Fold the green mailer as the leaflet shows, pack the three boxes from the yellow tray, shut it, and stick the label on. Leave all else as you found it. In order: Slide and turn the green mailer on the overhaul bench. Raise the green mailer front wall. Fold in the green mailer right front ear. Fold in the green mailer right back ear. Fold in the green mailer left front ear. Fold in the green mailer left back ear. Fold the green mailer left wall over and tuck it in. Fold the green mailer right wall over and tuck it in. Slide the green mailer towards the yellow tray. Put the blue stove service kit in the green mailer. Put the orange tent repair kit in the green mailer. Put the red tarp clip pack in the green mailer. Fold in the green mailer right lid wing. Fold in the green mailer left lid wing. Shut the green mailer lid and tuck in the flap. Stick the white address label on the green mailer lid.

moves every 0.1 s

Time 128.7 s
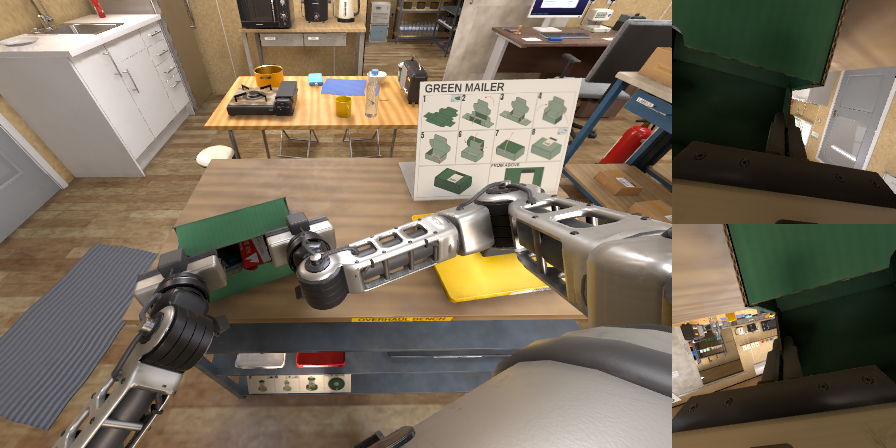C547 R475595344463527589408498462002e563567316 L431595325460527588409503458002e416597218 E476547

R502509496511501505500 L501508496511499505500e504503485
R502507497508500504500 L501506497508500504500e503503490
R501504498504500502500 L501503499504500503500e502502495
hold
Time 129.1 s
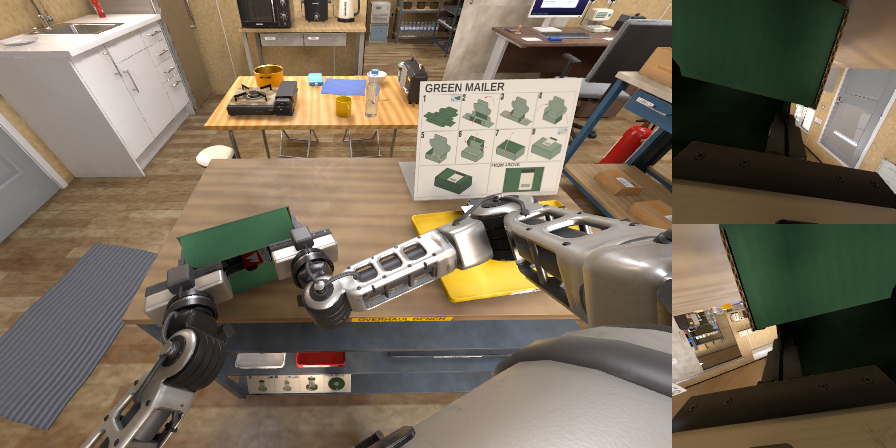C547 R475597343462515591408498462002e563571313 L431597324459516590409502458002e417598213 E476547

L500500500
hold
L500500500500500500516
hold
hold
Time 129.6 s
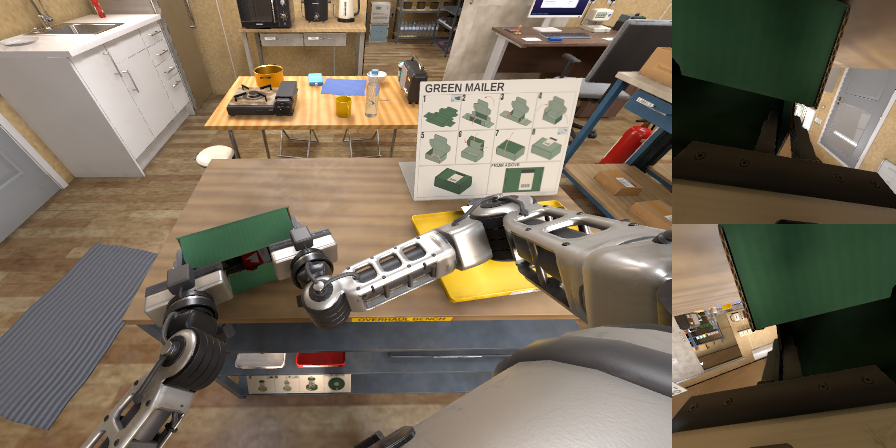C547 R475597343462515591408498462002e563571313 L431597324459516590409502458018e417598213 E476547

hold
L501500497
L508497480
L511494463500501500500
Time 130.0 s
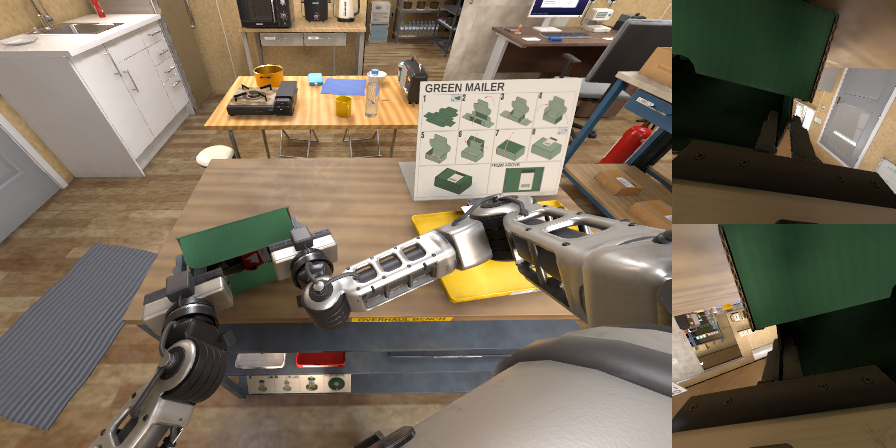C547 R475597343462515591408498462002e563571313 L433596318459516590409502458018e418598210 E476547

L494496459e483490463
L472497467499501501500e468480466
L470481490496508503500e457472485
L482464512492516505500e450467509
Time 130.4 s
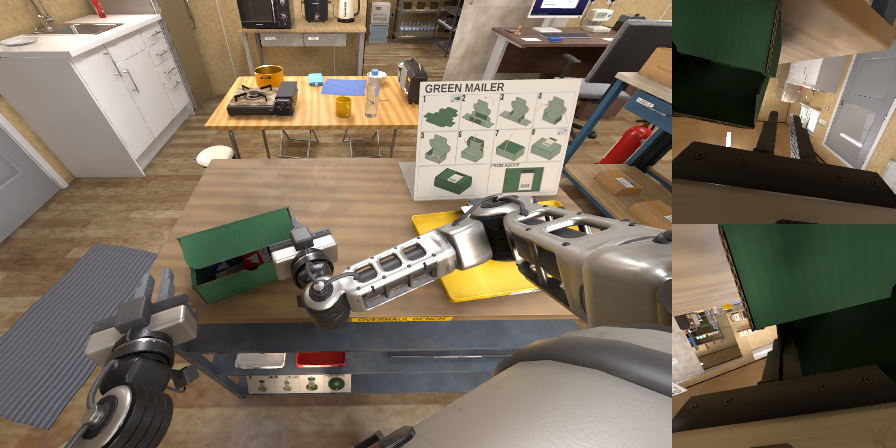C547 R475597343462516591408498462002e563571313 L425591309467518592406498466018e406591198 E476547

L495458524488521508500e449462528
L503462527486524510540e454457535
L512470528483525511540
L519477529480526512540
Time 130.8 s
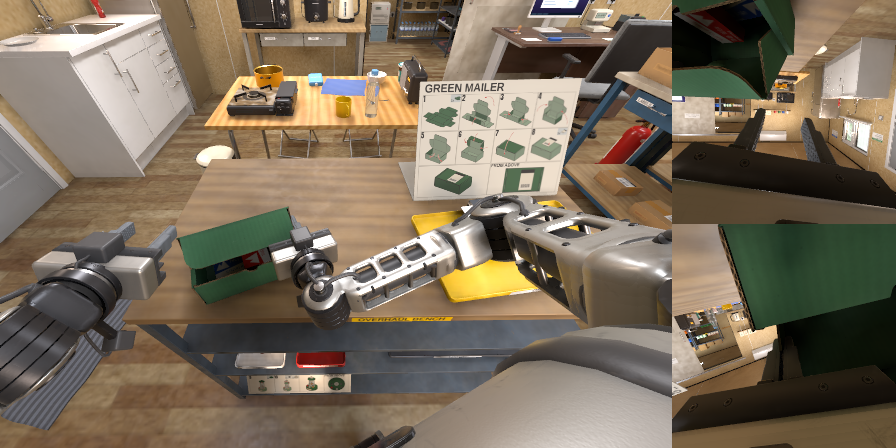C547 R475597343462516591408498462002e563571313 L428576320495536593402480503060e387574212 E476547

L525485528476526513513
L527490525474526514500
L527494520473526514500
L525495516472524514500
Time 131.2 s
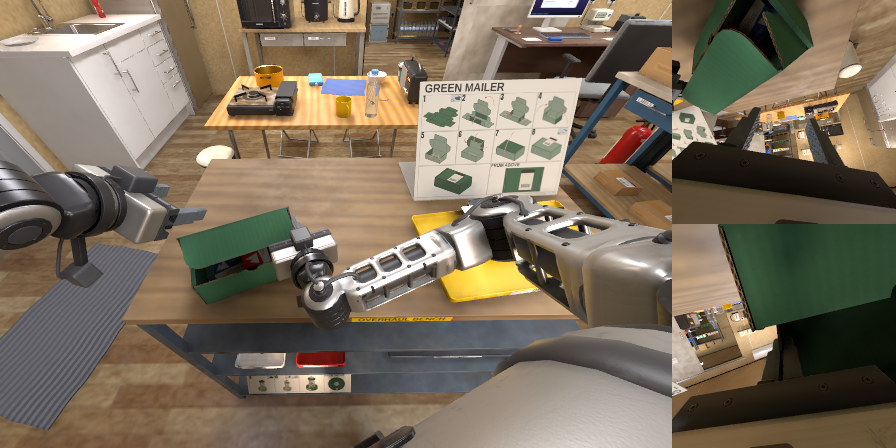C547 R475597343462515591408498462002e563571313 L438572330515569571417470547063e384558237 E476547

L522496510470523513500
L519497505469522512500
L516499500469521511500
L514502495468520511500
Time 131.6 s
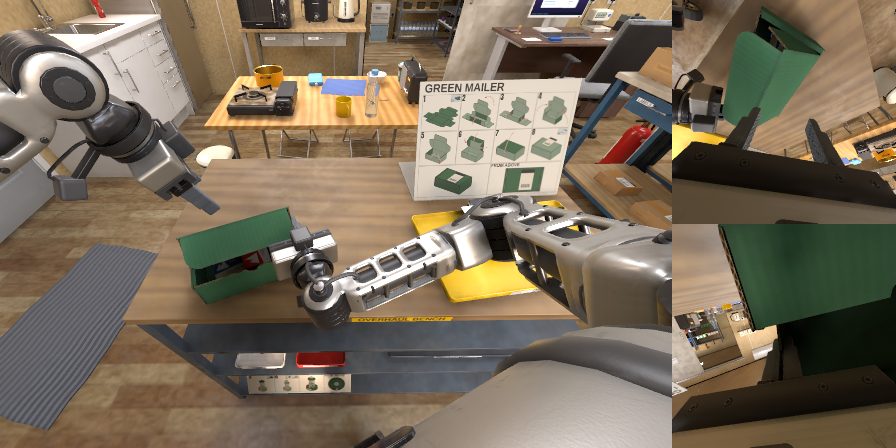C547 R475597343462515591408498462002e563571313 L446571332516595527442486580063e394544260 E476547

L513506489467519509500
L513512485466518508500e541475534
L510518486475513506500e529481521
R500501500500500500516 L505523492489505503500e511495507
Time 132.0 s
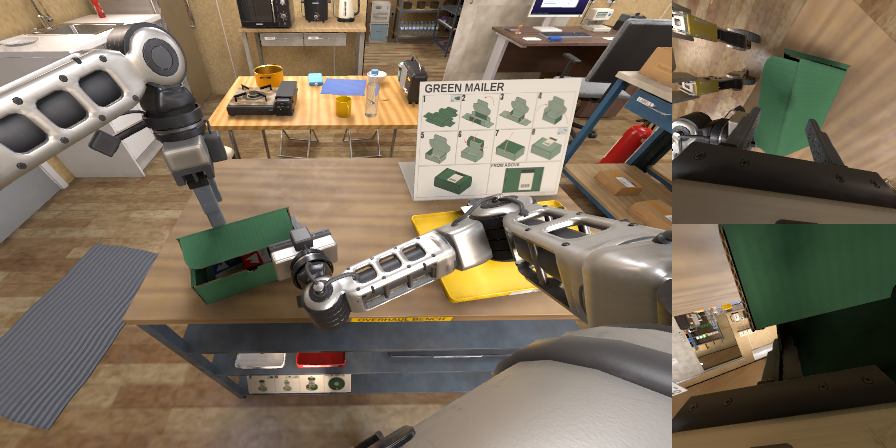C547 R475597343462516591408498462002e563572313 L450577326507599484462517591063e410534273 E476547

L501529495e499508499
L501530496
R505497488 L501522496
R513494468500501500500 L501511498500500500490
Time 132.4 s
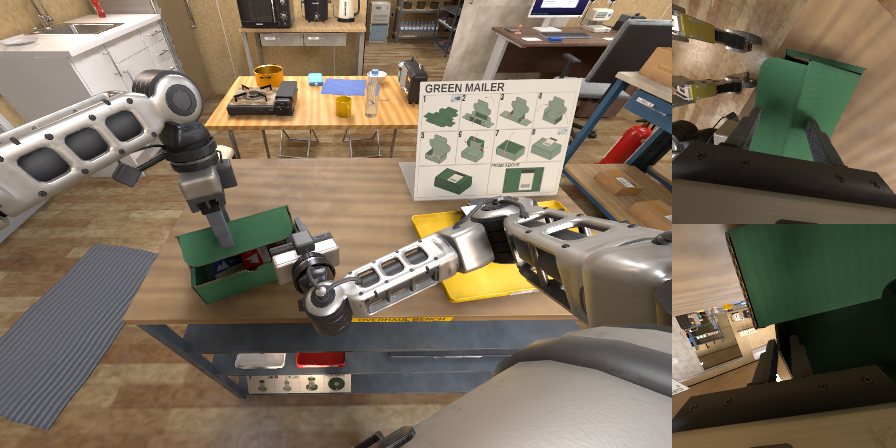C547 R477597339462516591407498462018e563572313 L451587325507598484461517591063e409538273 E476547

R526495468 L500505500505500502500
R541498488e535491495 L500506500513500505500
R542500505498501498500e538482499 L500509500519500508500
R530500510496503495500e525484500 L500510500521500509494
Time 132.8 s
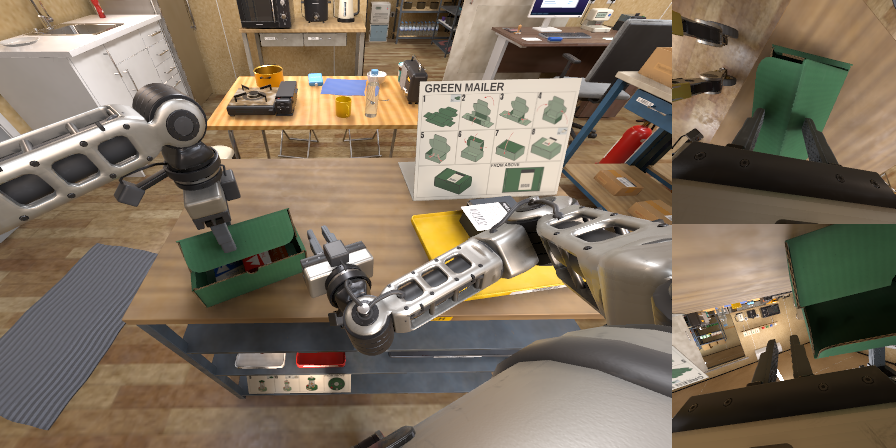C547 R492596334464519591407499463018e575569310 L451589325498600504461495592048e404539270 E476547

R519500510494504493500e514488501 L499510501521500509500
R516500511494504492500e510488502 L499509501521500509495
R516499511494504492500 L499510501520500509500
R516499511494504492500 L500510500520500509496
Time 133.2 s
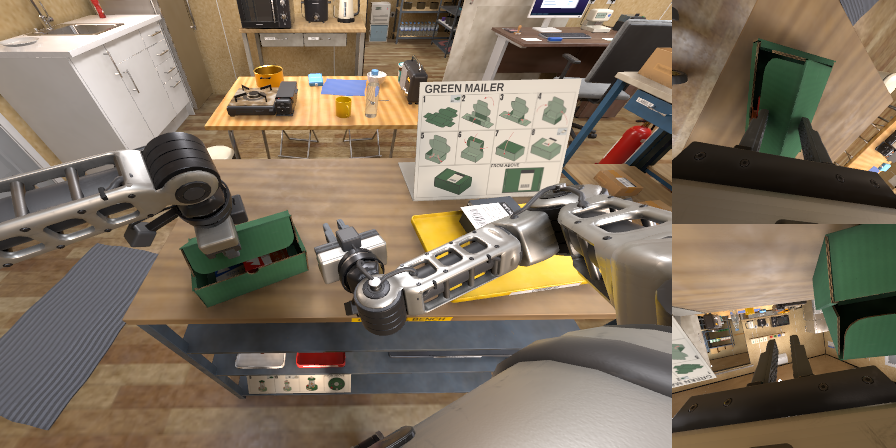C547 R499596339472530591405507469018e581565311 L451593325485593534464463585040e400541266 E476547

R515498512493504492500 L500511500519500508500
R515498512493504492500 L500510500517500507497
R515497511494504492500 L500510499513500506500
R516496511494504491500 L500510498510500505500
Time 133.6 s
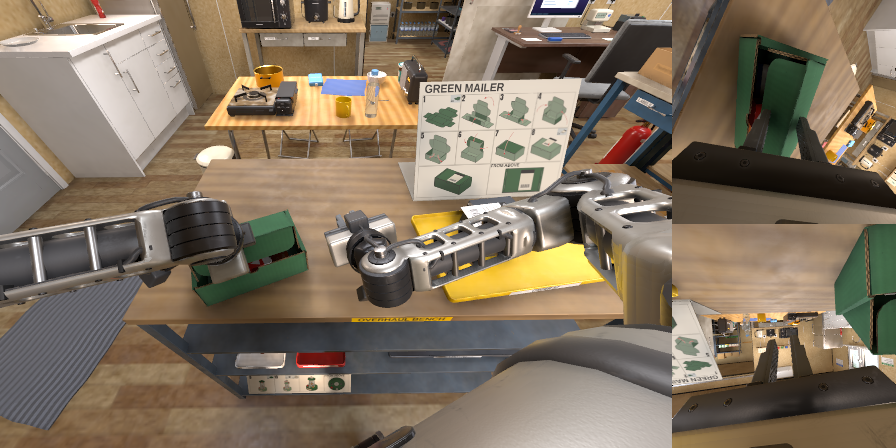C547 R505595343481542589405515473018e584560311 L451597324477580555469441574037e399544264 E476547

R516496512493504491500 L500510498508500504500
R516495512493504492500 L500510498506500503500
R516495511493504492500e506486503 L500509498497499499500
R516495510494504492519e505485504 L500507498485499494505
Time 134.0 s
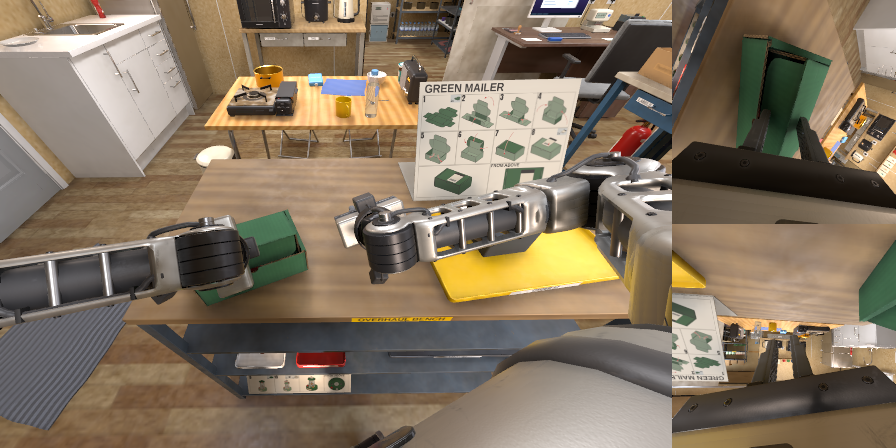C547 R512592348492552585406524476018e587554312 L452600323476579556469439573037e399547264 E476547

R516494510494504492500 L500506498480500492500
R516494510493504492500 L500505497481500492500
R517493511493504492500 L501505497482500492500
R518493510493503492500 L501504497483500492510
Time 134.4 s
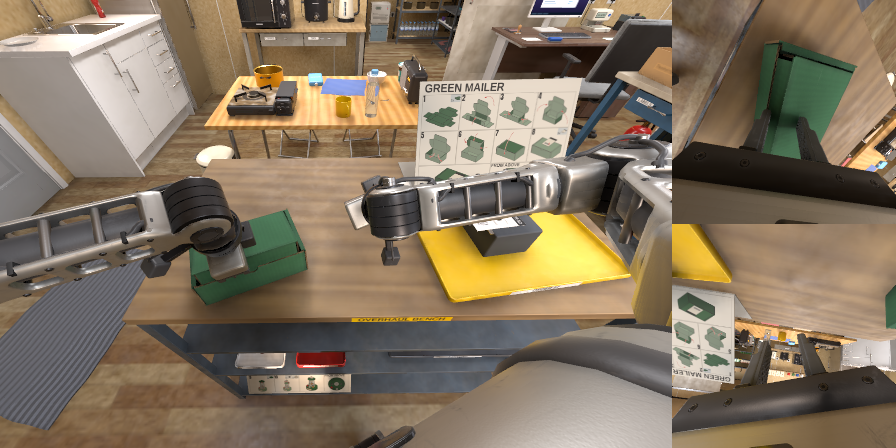C547 R520590352503561579408533478037e589549313 L452602322486594532463465586044e400546264 E476547

R518492509493503492500 L502505496482500492500
R518491508494504492500 L503505495480500491504
R518491508494504492500 L502507495480500492500
R519491509493504492500 L502506496482500492500
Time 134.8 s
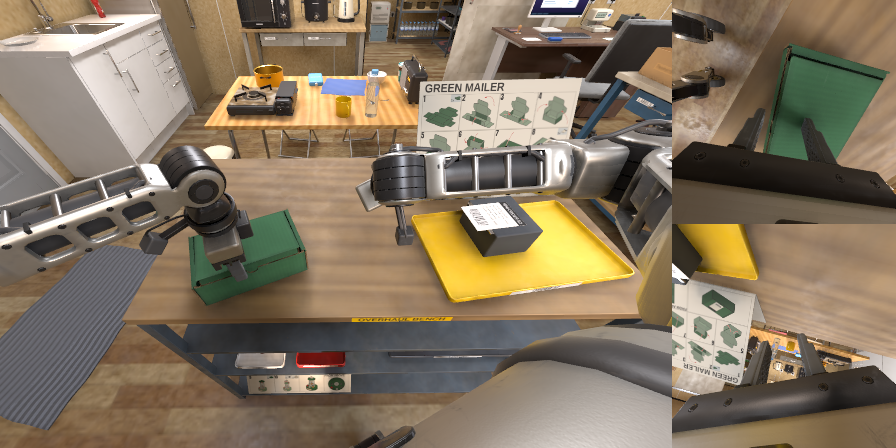C547 R527586356515567573411542479037e591545313 L453604320498600505461494592052e402546266 E476547

R519491508493503492500 L501505497486500494500e508501506
R518490508494503493500 L501505498490500495500e507501505
R518490507494503493500 L500504499493500497500e505501503
R519490507494503493500 L500502499497500499500
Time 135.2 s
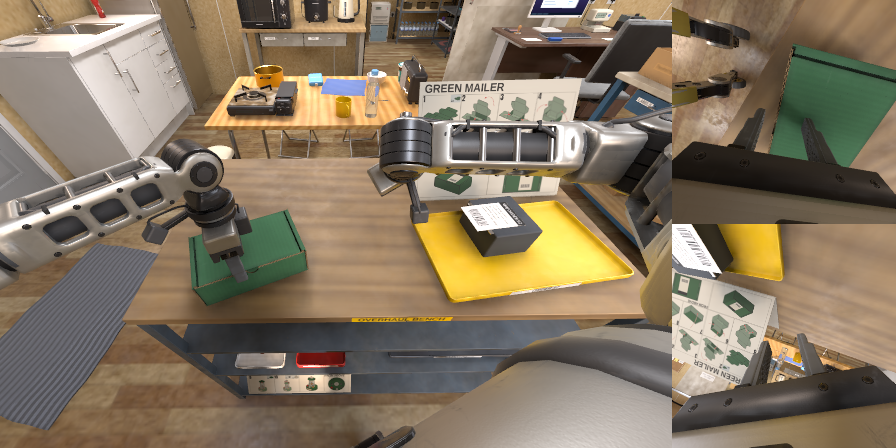C547 R535582359525572565415549479037e593541312 L453606320504600492461509592052e405547268 E476547

R519490507494503493500 L500488499
R518490507494503493500 L500467500
R518490507495503493500 L488459495
R518489508495503493500 L470467486500500500478
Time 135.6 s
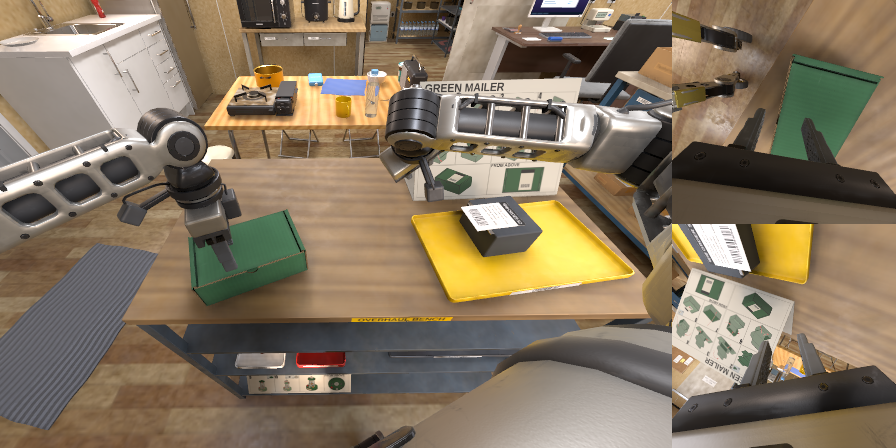C547 R543578362535574557420555478037e594538312 L450593318503600492461509592051e403542268 E476547

R514492505496502495500 L456478479
R506496502 L451485477
L451489476e468491465
L451492476
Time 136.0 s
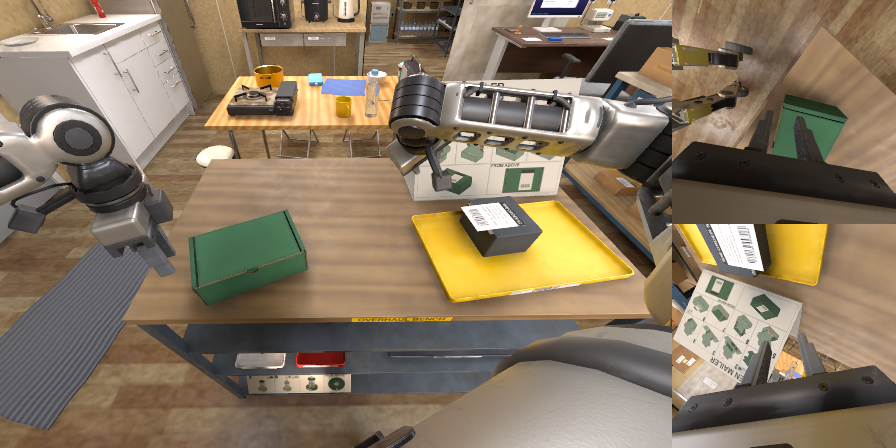C547 R546576363538574555421557477037e594537312 L429587308504600492461508592029e389538255 E476547

L451493476
L451494475
L451494475
L451495476
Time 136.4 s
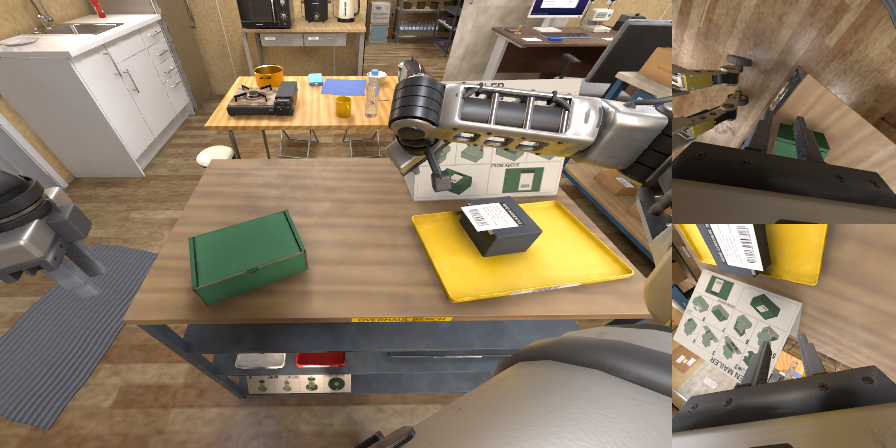C547 R546576363538574555421557477037e594537312 L408584298504600492461509592029e379537238 E476547

L464497482
L483498492
hold
hold
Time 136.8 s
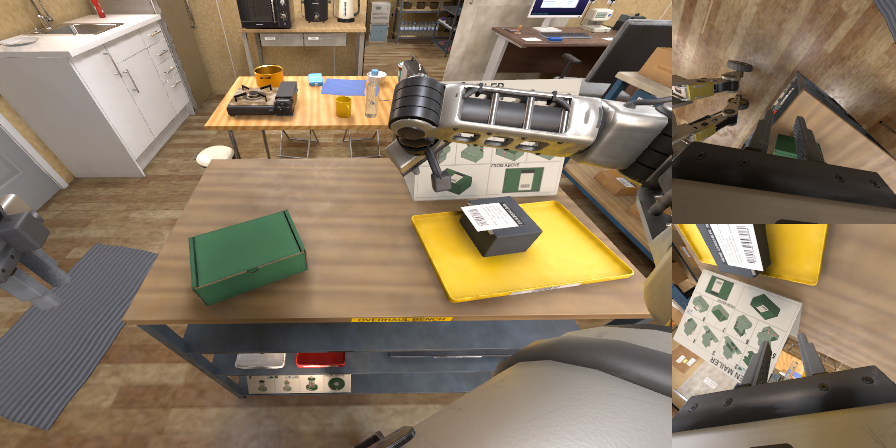C547 R546576363538574555421557477037e594537312 L401584294504600492461509592029e376536231 E476547

hold
hold
B498500498
B489500488
L501500499 B474501472
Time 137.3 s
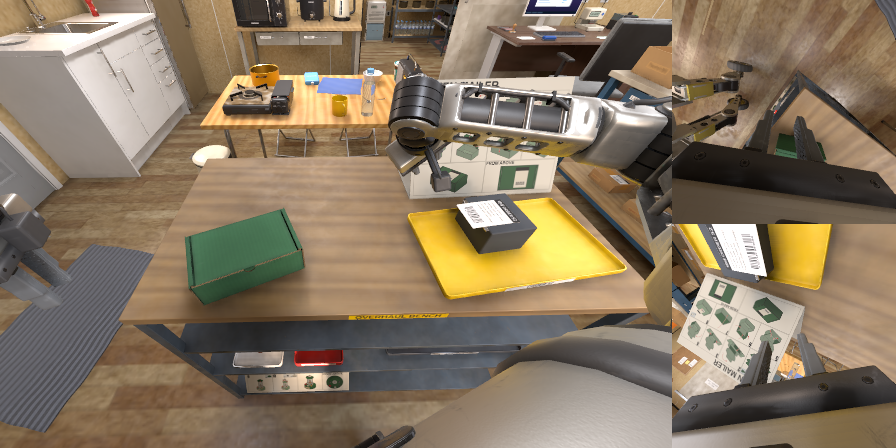C547 R546576363538574555421557477037e593537313 L402584294504600492461509592029e376536230 E476547

L502499498 B462501459
R503498497 B459501457
B468501466
B485501484
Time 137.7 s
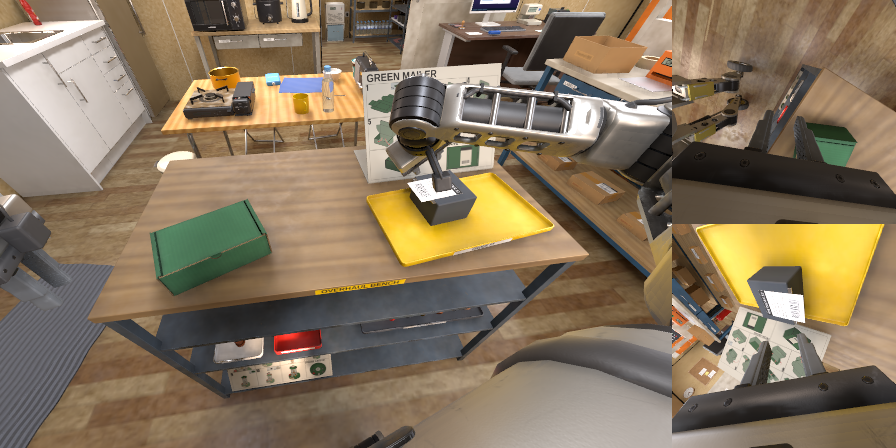C547 R546576363538574555421557477037e593537314 L401583294503600492461509592029e375536232 E476547

R496501503
hold
hold
hold
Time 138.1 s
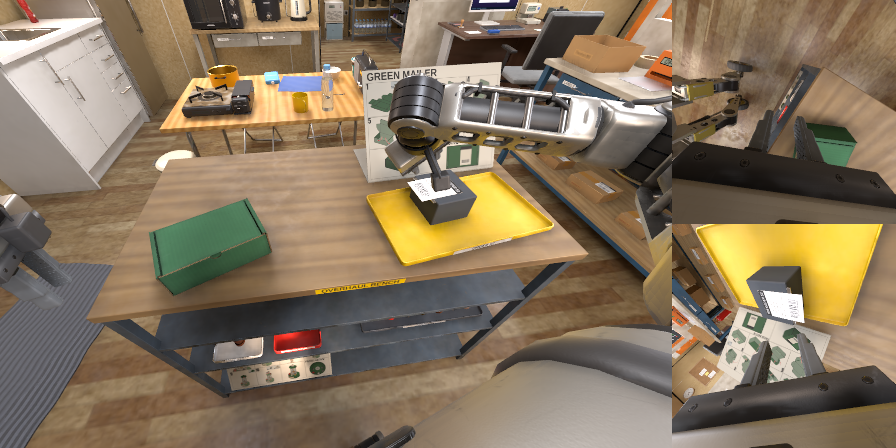C547 R546576363538574555421557477037e594537312 L401584294504600492461509592029e376536231 E476547

hold
hold
R500514500
R500528500
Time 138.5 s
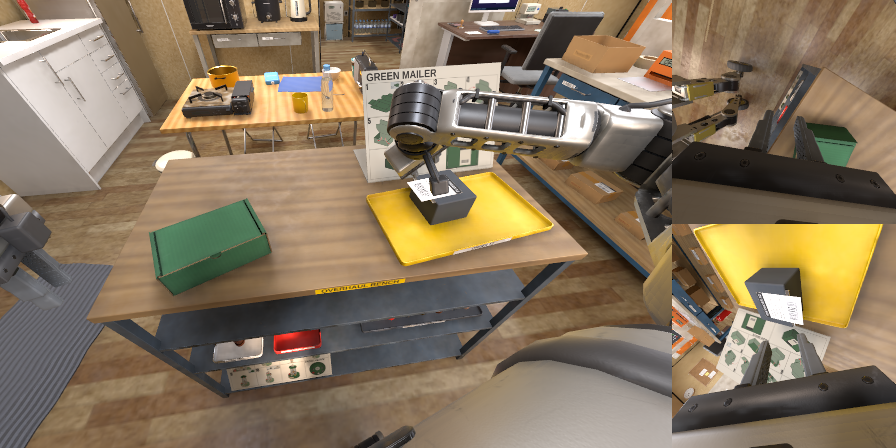C547 R546580363538574555421557477037e594538312 L402584294504600492461509592029e376536231 E476547

R500535501
R501534502
R506531508
R510526514
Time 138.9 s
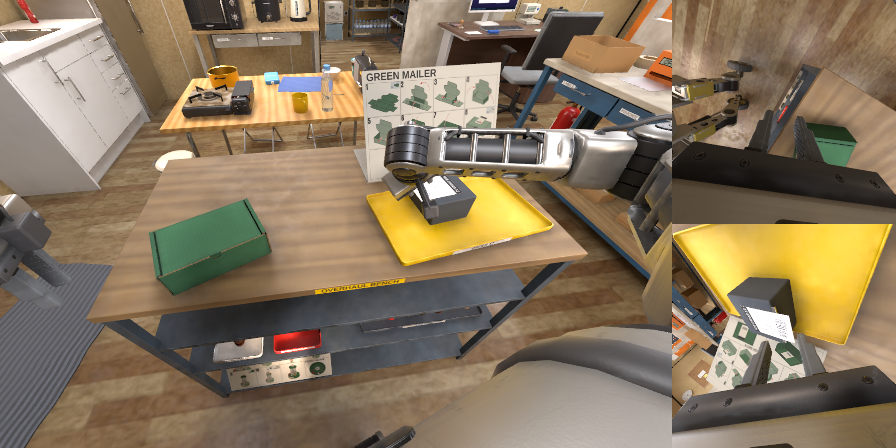C547 R548594365538574555421557477037e594543311 L402584294504600492461509592029e376536231 E476547

R508516511
hold
hold
hold
hold
